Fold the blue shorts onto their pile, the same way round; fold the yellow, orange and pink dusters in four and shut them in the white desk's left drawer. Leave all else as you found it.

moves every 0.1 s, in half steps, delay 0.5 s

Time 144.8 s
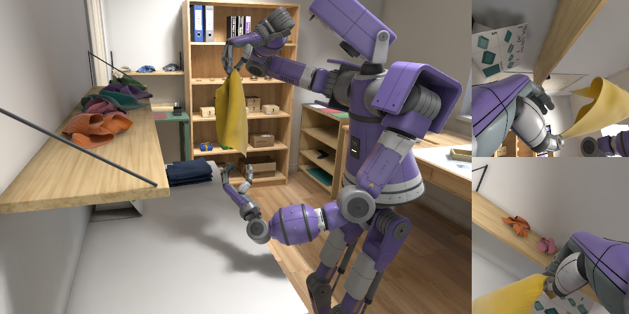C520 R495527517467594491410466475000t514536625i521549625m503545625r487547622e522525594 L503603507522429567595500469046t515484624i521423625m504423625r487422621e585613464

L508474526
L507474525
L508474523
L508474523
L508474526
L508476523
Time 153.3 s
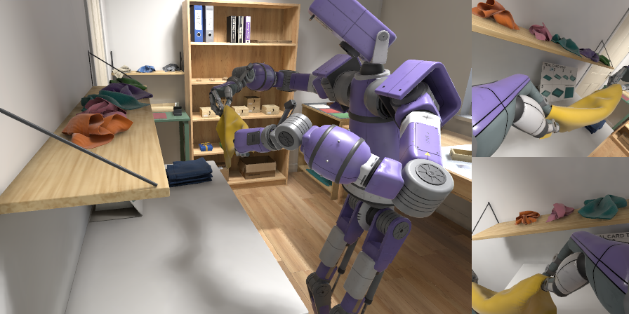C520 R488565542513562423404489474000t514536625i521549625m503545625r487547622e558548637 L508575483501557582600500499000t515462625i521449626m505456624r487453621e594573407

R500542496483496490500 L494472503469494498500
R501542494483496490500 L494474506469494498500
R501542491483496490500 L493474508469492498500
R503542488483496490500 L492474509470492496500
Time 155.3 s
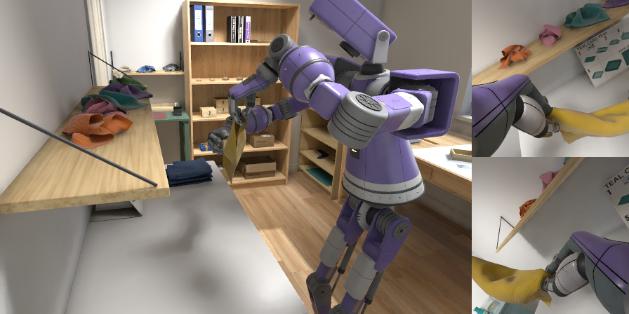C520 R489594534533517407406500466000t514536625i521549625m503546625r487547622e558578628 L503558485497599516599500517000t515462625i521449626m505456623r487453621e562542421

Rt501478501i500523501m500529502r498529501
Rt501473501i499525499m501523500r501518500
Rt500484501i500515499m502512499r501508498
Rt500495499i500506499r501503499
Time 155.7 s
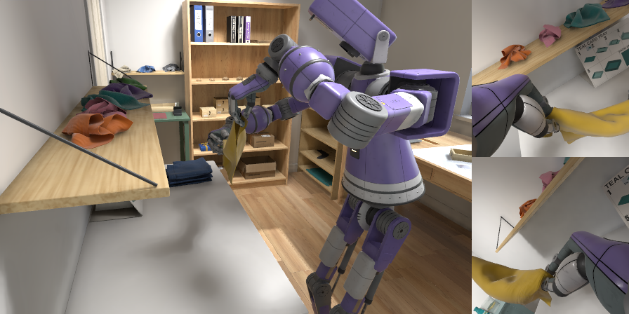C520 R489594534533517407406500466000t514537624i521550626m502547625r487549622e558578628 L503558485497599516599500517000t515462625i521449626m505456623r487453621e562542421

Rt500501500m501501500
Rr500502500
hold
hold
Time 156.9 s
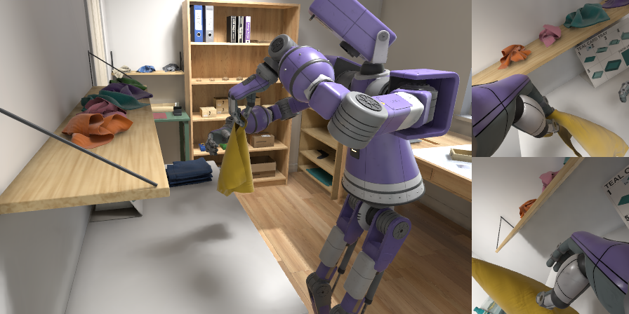C520 R489594534533517407406500466046t515516625i521577625m504577626r487578622e558578628 L503558485497599516599500517000t515462625i521449626m505456623r487453621e562543421

R493520535e514524492
R495518529e511520493
R498508515e506510494
hold
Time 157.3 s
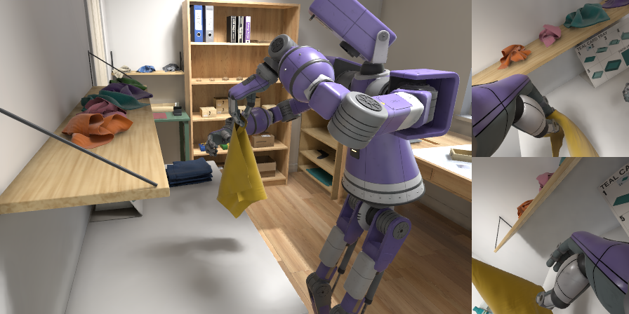C520 R488597540533517407406500466046t515516625i521577625m504577626r487578622e560581627 L503558486497599517599500517000t515462625i521449626m505456623r487453621e562543421

hold
hold
hold
hold
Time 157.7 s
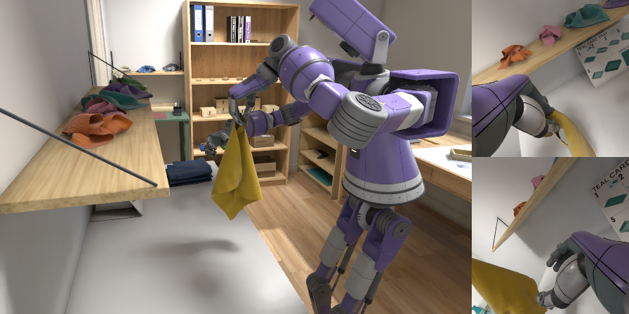C520 R487600545533517407406500466046t515516625i521577625m504577626r487578622e562585626 L503558486497599517599501517000t515462625i521449626m505456623r487453621e562543421

hold
hold
hold
hold
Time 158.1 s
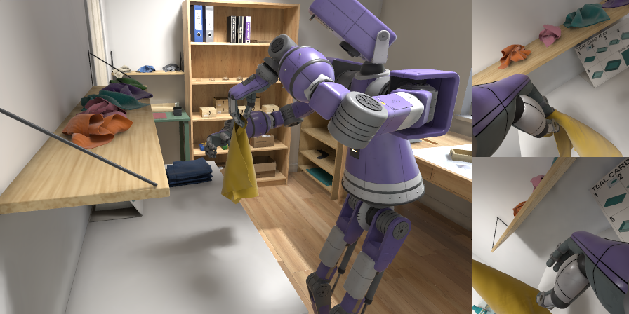C520 R488600545533517407406500466046t515516625i521577625m504577626r487578622e562585626 L503558485497599517599500517000t515462625i521449626m505456623r487453621e562542421

hold
hold
hold
hold
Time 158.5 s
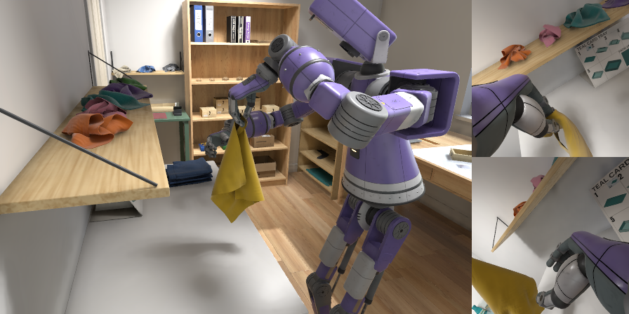C520 R488600545533517407406500466046t515516625i521577625m504577626r487578622e562585626 L503558485497599516599500517000t515462625i521449626m505456623r487453621e562542421

hold
hold
hold
hold
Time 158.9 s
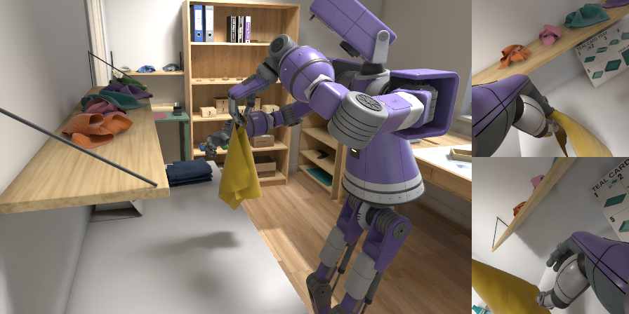C520 R488600545533517407406500466046t515516625i521577625m504577626r487578622e562585626 L503558485497599516599500517000t515462625i521449626m505456623r487453621e562542421

hold
hold
hold
hold
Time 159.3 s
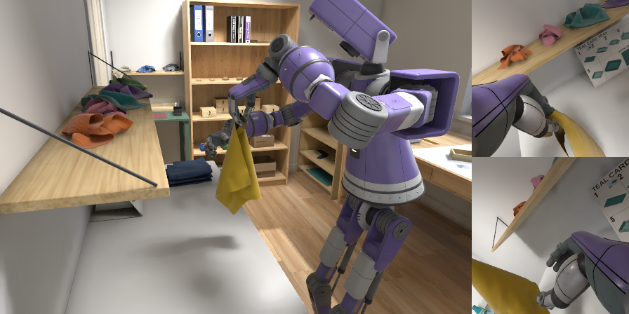C520 R488600545533517407406500466046t515516625i521577625m504577626r487578622e562585626 L503558485497599516599500517000t515462625i521449626m505456623r487453621e562542421

hold
hold
hold
hold
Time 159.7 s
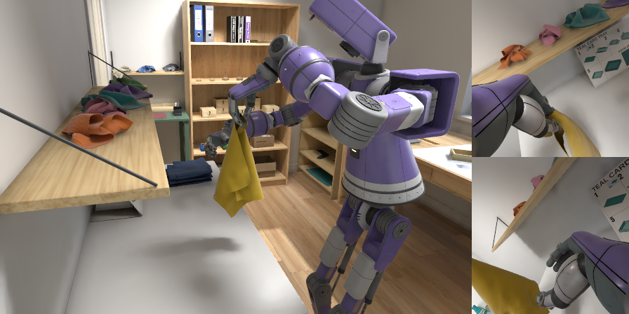C520 R488600545533517407406500466046t515516625i521577625m504577626r487578622e562585626 L503558485497599516599500517000t515462625i521449626m505456623r487453621e562542421

hold
hold
hold
hold
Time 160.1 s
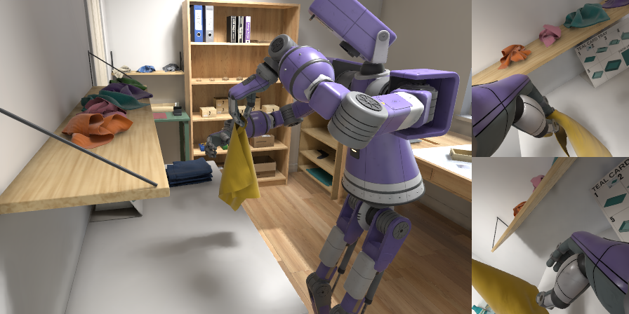C520 R488600545533517407406500466046t515516625i521577625m504577626r487578622e562585626 L503558485497599516599500517000t515462625i521449626m505456623r487453621e562542421

hold
hold
hold
hold
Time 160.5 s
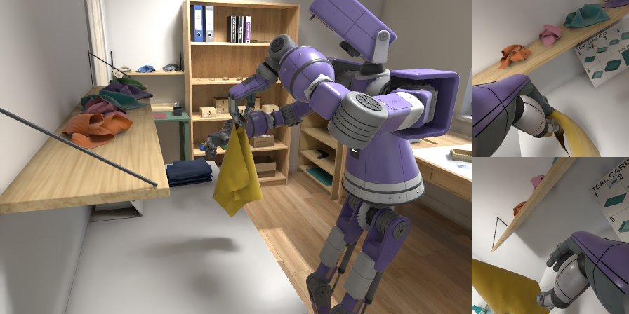C520 R488600545533517407406500466046t515516625i521577625m504577626r487578622e562585626 L503558485497599516599500517000t515462625i521449626m505456623r487453621e562542421

hold
hold
hold
hold
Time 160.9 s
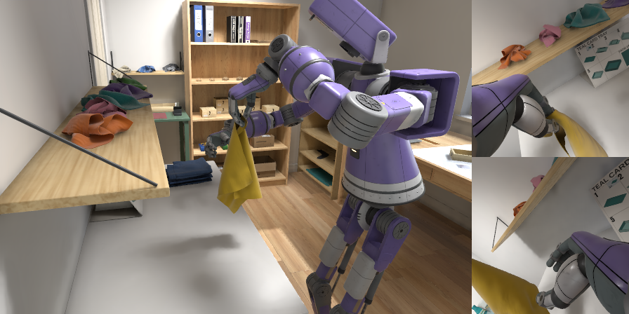C520 R488600545533517407406500466046t515516625i521577625m504577626r487578622e562585626 L503558485497599516599500517000t515462625i521449626m505456623r487453621e562542421

hold
hold
hold
hold
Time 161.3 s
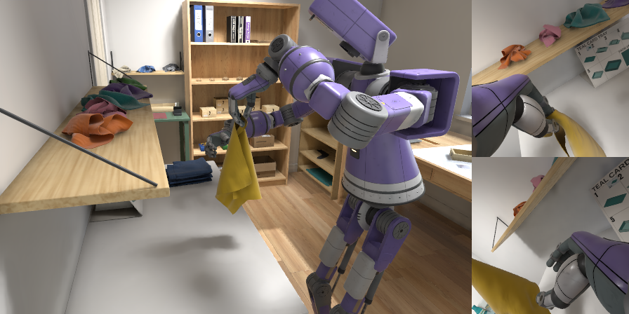C520 R488600545533517407406500466046t515516625i521577625m504577626r487578622e562585626 L503558485497599516599500517000t515462625i521449626m505456623r487453621e562542421

hold
hold
hold
hold
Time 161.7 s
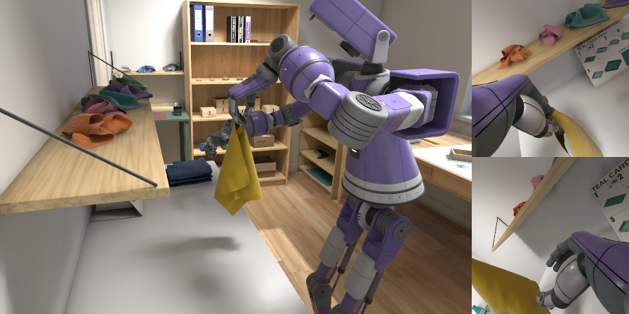C520 R488600545533517407406500466046t515516625i521577625m504577626r487578622e562585626 L503558485497599516599500517000t515462625i521449626m505456623r487453621e562542421

hold
hold
hold
hold
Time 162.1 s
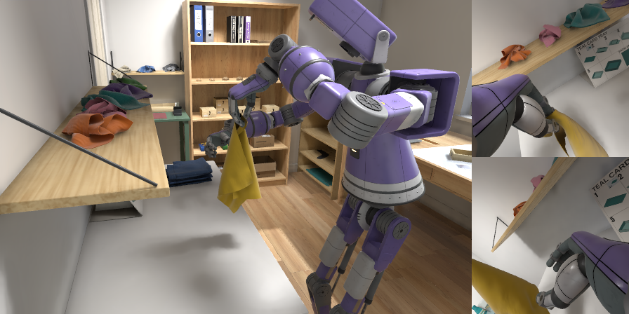C520 R488600545533517407406500466046t515516625i521577625m504577626r487578622e562585626 L503558485497599516599500517000t515462625i521449626m505456623r487453621e562542421

hold
hold
hold
hold
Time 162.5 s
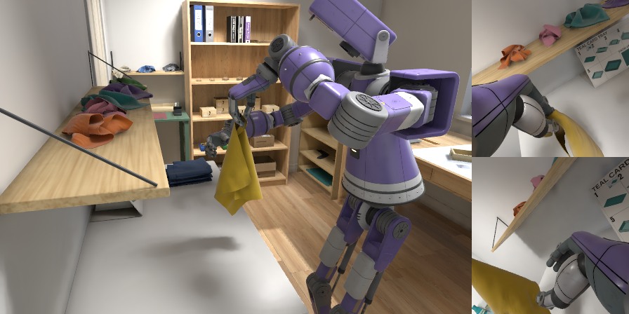C520 R488600545533517407406500466046t515516625i521577625m504577626r487578622e562585626 L503558485497599516599500517000t515462625i521449626m505456623r487453621e562542421

hold
hold
hold
hold
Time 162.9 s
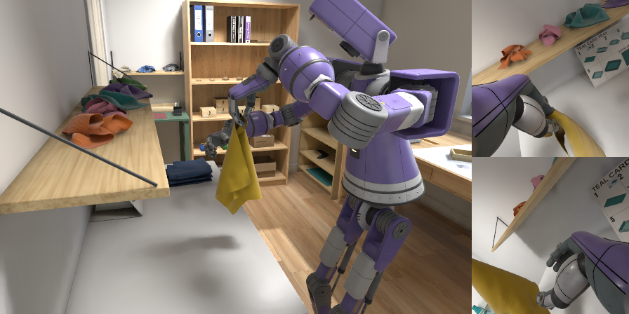C520 R488600545533517407406500466046t515516625i521577625m504577626r487578622e562585626 L503558485497599516599500517000t515462625i521449626m505456623r487453621e562542421

hold
hold
hold
hold
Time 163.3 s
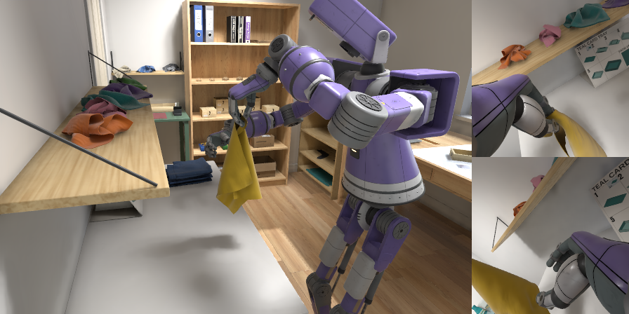C520 R488600545533517407406500466046t515516625i521577625m504577626r487578622e562585626 L503558485497599516599500517000t515462625i521449626m505456623r487453621e562542421

hold
R501504494 L499500495491498499500
R503508488 L497500489479498500500
R504510486498500499500 L496498486473498498500
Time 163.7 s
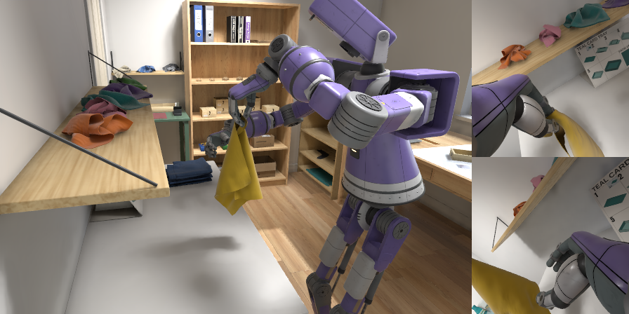C520 R488600545533517407406500466046t515516625i521577625m504577626r487578622e562585626 L503558485497599516599500517000t515462625i521449626m505456623r487453621e562542421

R504510486 L497500485473498498500
R504512486498500499500 L497500485472498500500
R504512486498500499500 L497500485472498500500e493464512
R504510486498500499500 L498500487470498499500e496452511
R504510486498500499500 L498500487472498500500e498450511
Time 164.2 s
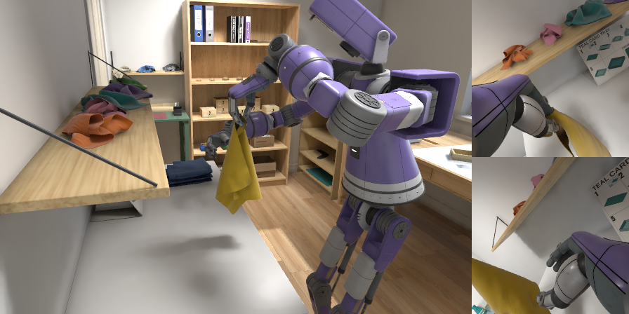C520 R488601544533517407406500466046t515516625i521577625m504577626r487578622e562586625 L503558484497599510598501518000t515462625i521449626m505456623r487453621e561541422

R504510486 L496500486472498500500e499450513
R504512486498500499500 L497500485473498498500e501452514
R503510483 L497500485473498498500e502454517
R502510485498500499500 L497502485473498498500e501456519
